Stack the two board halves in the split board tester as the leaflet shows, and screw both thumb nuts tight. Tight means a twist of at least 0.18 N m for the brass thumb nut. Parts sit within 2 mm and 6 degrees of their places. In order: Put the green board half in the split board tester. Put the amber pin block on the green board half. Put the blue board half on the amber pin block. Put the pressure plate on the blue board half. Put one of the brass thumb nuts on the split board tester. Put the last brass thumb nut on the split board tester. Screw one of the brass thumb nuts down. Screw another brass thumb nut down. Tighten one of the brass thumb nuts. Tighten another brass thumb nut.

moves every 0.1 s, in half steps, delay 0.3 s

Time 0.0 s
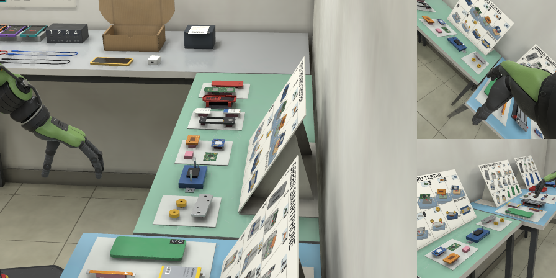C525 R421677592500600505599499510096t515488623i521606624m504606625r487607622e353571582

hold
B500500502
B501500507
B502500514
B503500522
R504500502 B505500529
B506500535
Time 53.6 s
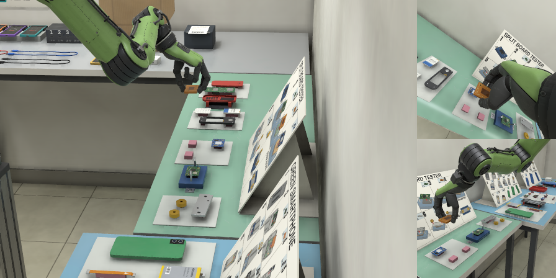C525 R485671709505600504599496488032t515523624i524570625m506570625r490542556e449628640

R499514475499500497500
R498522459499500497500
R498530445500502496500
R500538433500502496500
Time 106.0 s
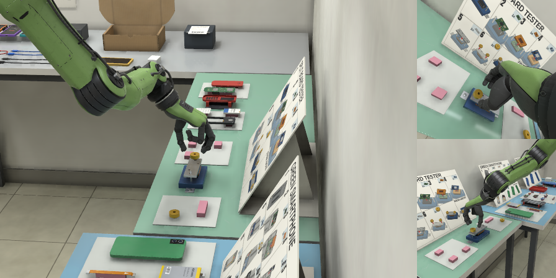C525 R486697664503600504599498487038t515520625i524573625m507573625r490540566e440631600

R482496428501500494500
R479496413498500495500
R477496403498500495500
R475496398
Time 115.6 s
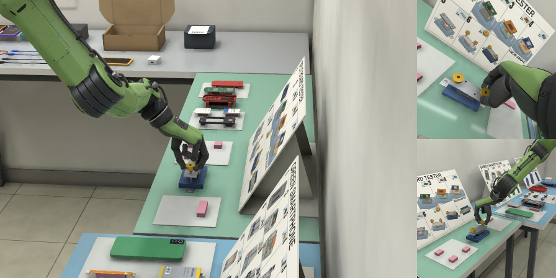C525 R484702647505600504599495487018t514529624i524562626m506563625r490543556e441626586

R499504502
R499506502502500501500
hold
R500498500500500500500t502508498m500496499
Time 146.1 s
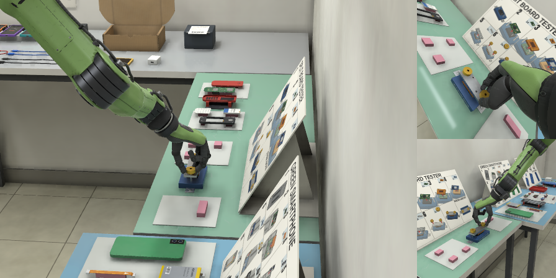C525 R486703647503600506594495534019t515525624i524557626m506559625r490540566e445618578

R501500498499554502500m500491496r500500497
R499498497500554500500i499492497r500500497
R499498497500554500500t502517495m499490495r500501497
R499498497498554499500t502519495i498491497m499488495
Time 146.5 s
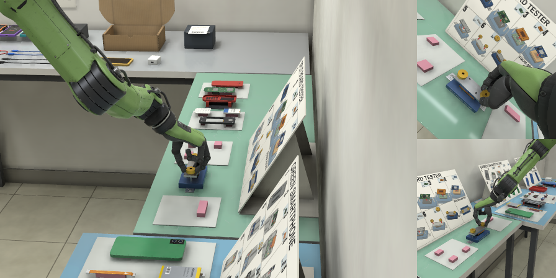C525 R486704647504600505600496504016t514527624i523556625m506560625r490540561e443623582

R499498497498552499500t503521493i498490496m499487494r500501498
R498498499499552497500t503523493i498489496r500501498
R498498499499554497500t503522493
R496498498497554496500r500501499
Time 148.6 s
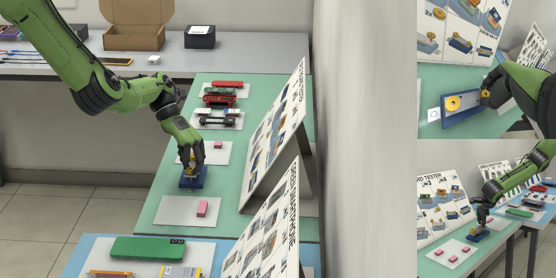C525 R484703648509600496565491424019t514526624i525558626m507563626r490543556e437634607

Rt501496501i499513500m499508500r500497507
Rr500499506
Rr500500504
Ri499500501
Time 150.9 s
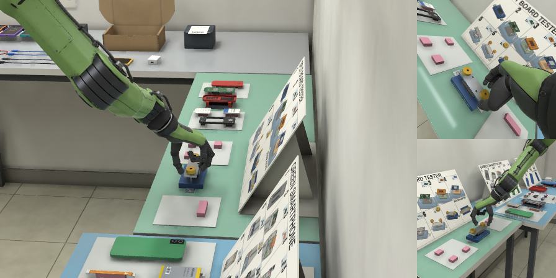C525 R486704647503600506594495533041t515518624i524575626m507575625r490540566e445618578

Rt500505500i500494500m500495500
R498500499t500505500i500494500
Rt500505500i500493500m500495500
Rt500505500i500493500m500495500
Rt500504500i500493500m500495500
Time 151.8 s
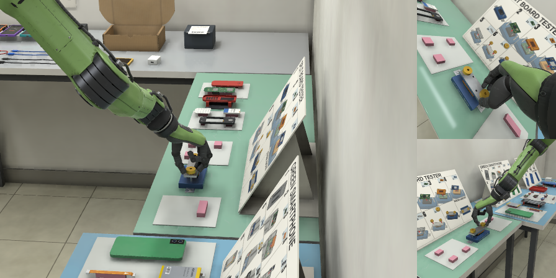C525 R486704647503600506594495534025t515525625i524564626m507566625r490540566e445618578

Rt500505499i499495498m500499499
Rt501515497i498491497m499496498r500500498
Rt502522494i498488496m499493496r500500497
Rt502520495
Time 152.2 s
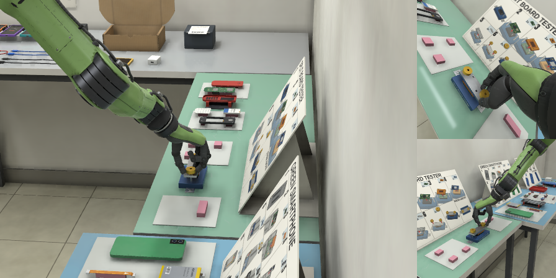C525 R486704647503600506594495534021t515524625i524559627m507561626r490540566e445618578

Ri497488496m500492497r500500497
Rr500500497
Ri497489496
R501498498500516500500r500500497
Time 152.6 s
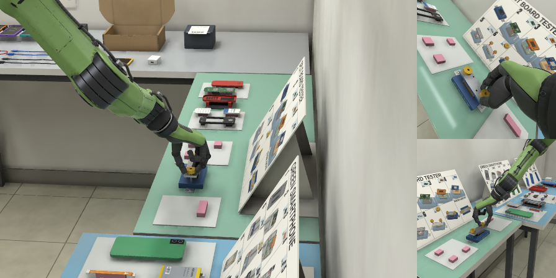C525 R486704647503600506594495534017t514527624i525558626m506561625r490540564e445618578

R501498498499538502500
R501500498499552502500t504521494i497488496m500491496r500501497
R501498498499554502500t505524492i497487495m499489495
R501498498500554500500t506526491i497486494m499488494r500501498
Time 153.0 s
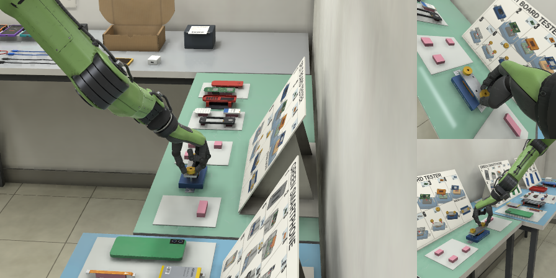C525 R486704647503600506595495530017t514527625i524558626m506561625r490540560e445619578

R501500498500554500500r500501498
R500498496498554499500t506526491
R498498495498554499500t502524492i497490496m500487494r500501499
R498498495498554499500
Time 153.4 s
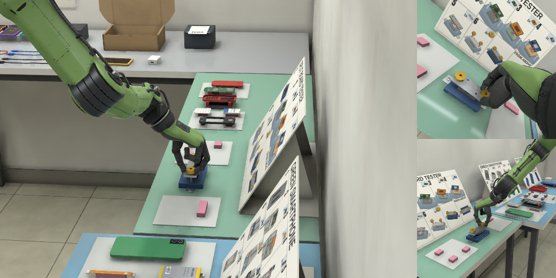C525 R485704647504600505600496492016t513528624i525556626m506561625r490541557e441626585

R498498495497554496500
R496498494497554496500m499485493
R496498494496554496500
R494498495495538497500
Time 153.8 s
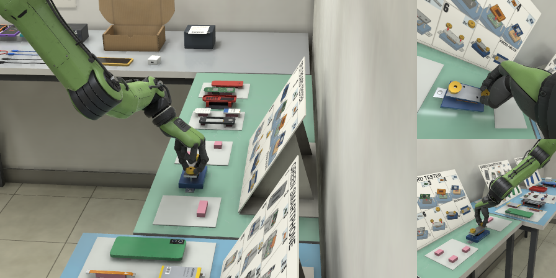C525 R485704648506600502588495453013t514530624i524554625m507562625r490543556e438631596

R494498495t507523492m498484492
R495498493498504499500
hold
R496498498500500500500
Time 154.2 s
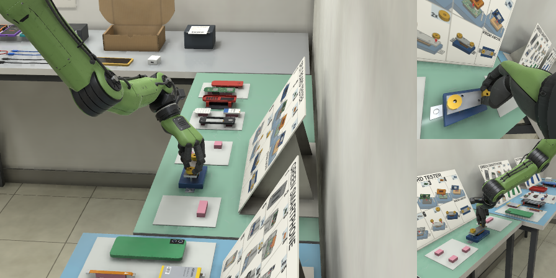C525 R484704649509600498567492426014t512530624i524554625m507563626r490543556e437634607

hold
hold
hold
hold
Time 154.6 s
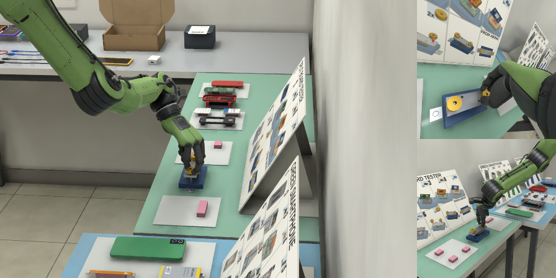C525 R484704649509600497565492425014t513530624i524554625m505563626r490543556e437634607

R498498499
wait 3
Rt504515496i499495498m500489496
Rt501503500i500499500m500498500
Rt500499500i500501500m500501500
Rt500498500i500503500m500502500
Rt500497499i500503499m500503499
Rt501495499i500508499m500506499r500499502
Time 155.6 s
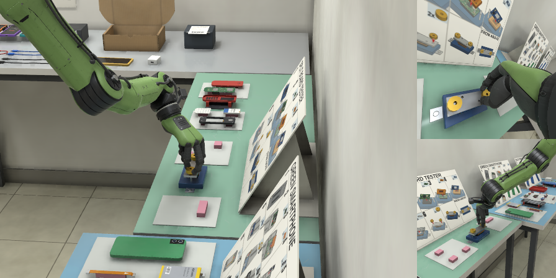C525 R484703649509600497565492425016t513529624i525555625m505564626r490543556e437634608

Rt501489500i501518500m500511500r500499505
Rt502493501i499517501m501508500r500499505
Ri499511501r500499506
Ri499503500r500499505
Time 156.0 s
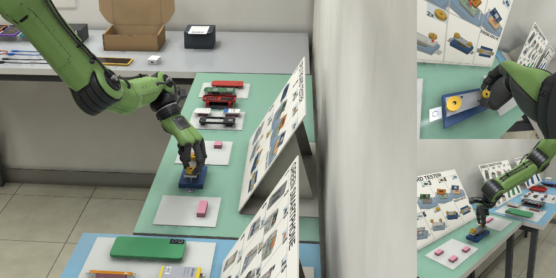C525 R484703649509600497565492425022t513525624i525559625m505567625r490542556e437634608

Rr500499504
hold
Rr500500502
Rr500500501
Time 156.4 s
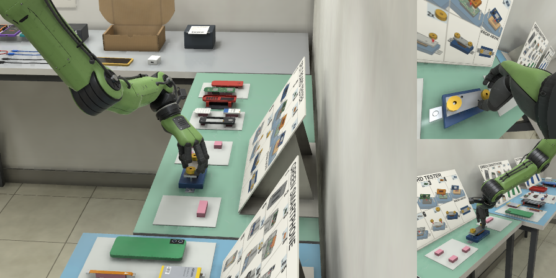C525 R484703649509600497565492425042t515518625i524575625m506575625r490541564e437634608

hold
R498500499500492500500
R496500496501472503500
R496500494503448504500
R499500493504426504500
R499500497503414504500
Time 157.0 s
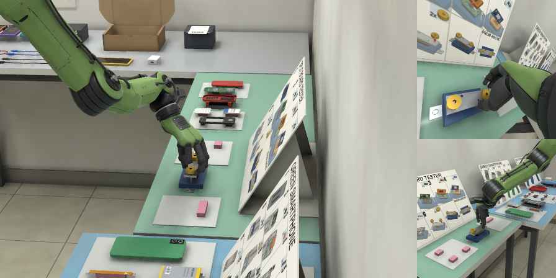C525 R484704649508600498569493428042t515518625i524575625m506575625r490540566e437634607

R499500502501408503500
R498502504502416501500
R497502501500436500500
R497500501500460500500
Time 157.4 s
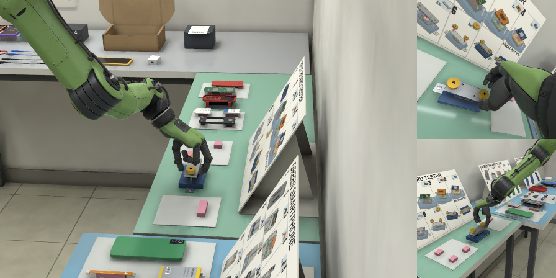C525 R485703647505600503597496476042t515518625i524575625m506575625r490540566e439629591

R499500502503480499500
hold
R500500500500500500500
hold
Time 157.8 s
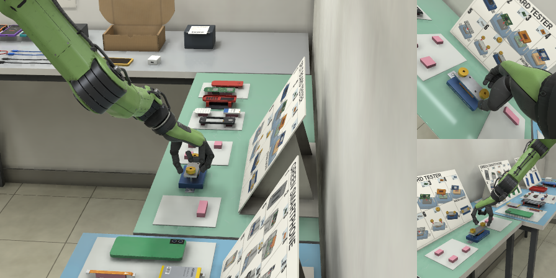C525 R485703646504600505598496518042t515518625i524575625m506575625r490540566e443622581

hold
R498500499t500506500i500495500m500495500
hold
Rt500506500m500495500
Rt500505500i500496500m500495500
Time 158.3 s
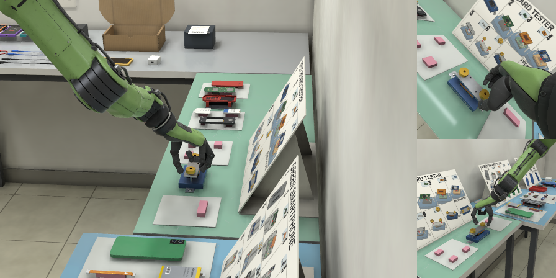C525 R486703647504600505598495519042t515518625i524575625m506575625r490540566e444621580

Rt500505500i500496500m500495500
Rt500505500i500496500m500495500
Rt500500499i500495500m500495500
Rt500499499i500496500m500495499
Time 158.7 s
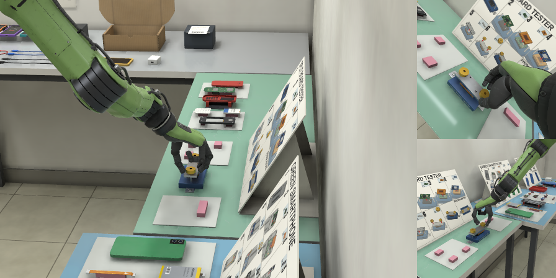C525 R485704646504600505598495519029t515525625i524570625m506569626r490540566e444621580

Ri500495500m500494500
Ri500495500m500499500
Ri500495500
Ri500495500
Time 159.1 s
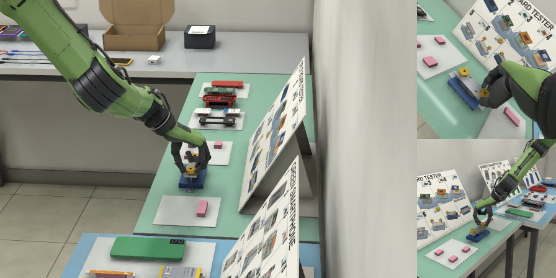C525 R485704646504600505598496519022t515526624i524564625m506563625r490540566e444621580

Rt500505499i499498499m500496498
Rt501512498i498495498m500493498r500500497
Rt501518495i498492496m500490496
R498500499500504500500r500500497
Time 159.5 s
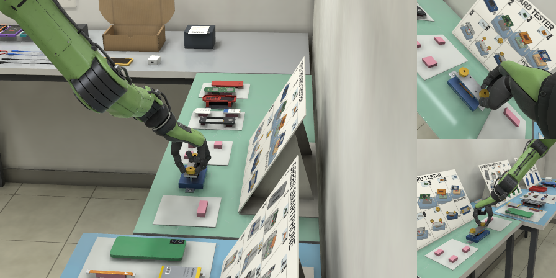C525 R486704646504600505598495519021t515525624i525560626m506562626r490540566e444621580

R498500499500524500500i499491497m499490496r500500497
R500500500500544500500t501516496
R500498500500554500500t502517495m499489495r500500497
R498498499500556500500t504520494i498491497m499487495r500501497
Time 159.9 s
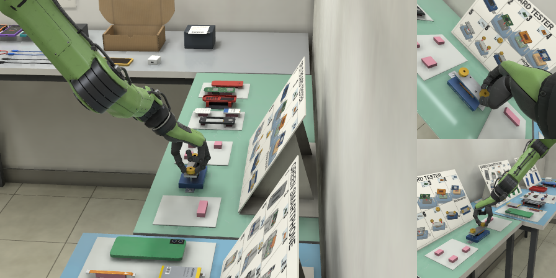C525 R485704646504600505599496516017t516528624i524559625m507561625r490540563e443621580

R499500497500556500500t506522493i498491497m499485494
R498498499498556499500t507523492i497491496m499485493r500501497
R498498499496558498500t509523493i497491496
R496498498497554496500i497490496m500485493r500501498
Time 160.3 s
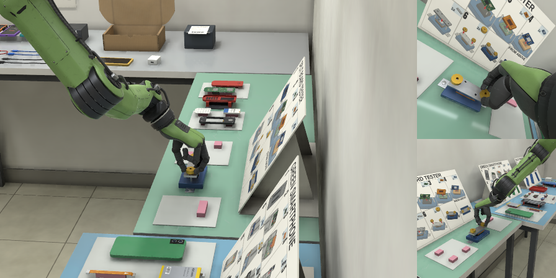C525 R485704647505600504597496476016t511529623i525557625m506561626r490541559e440627587

R496498498499534497500
Rt511522492m500484492r500501499
hold
Rt512522493
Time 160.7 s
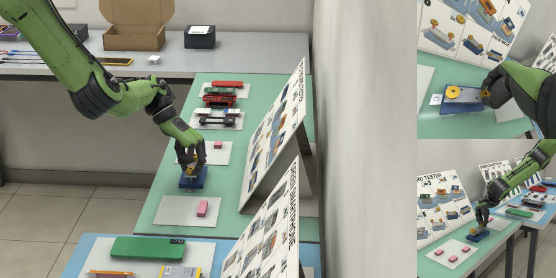C525 R484704648507600501581494441015t510530623i525557625m506562626r490542556e438633598

R498498499
Rt513522493m498483492
hold
Rt514523492
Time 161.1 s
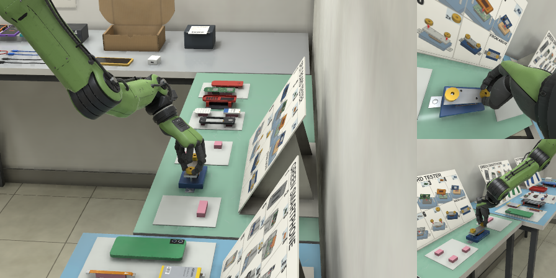C525 R484704648508600500579494440015t510529623i525558625m507562626r490543556e437633600

Rt511520494i497491497m499486493
Rt504508498i499496499m500494498
Rt498500500i500501500m501501500
Rt499498500i500502500m501502500
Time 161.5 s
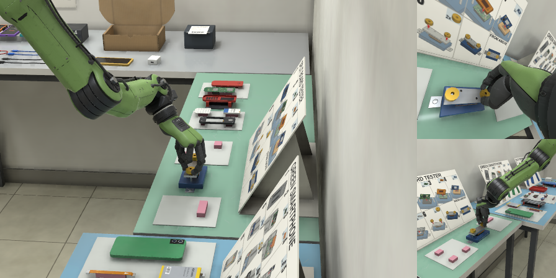C525 R484704648508600500580494440015t513529624i525558625m506561626r490543556e437633600

Rt499497500i500503500m500503500
Rt500496500i500503500m500504500
Rt502491500i500512499m500511499r500499504
Rt503493500i499515499m500511499r500497506
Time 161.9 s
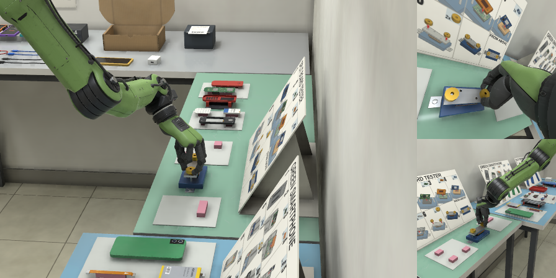C525 R484703648508600500579494439019t511527624i525560625m506563627r490543556e437633600

Ri499511500m500507499r500498508
Ri499504501
Rt501500501r500500504
Ri499499500
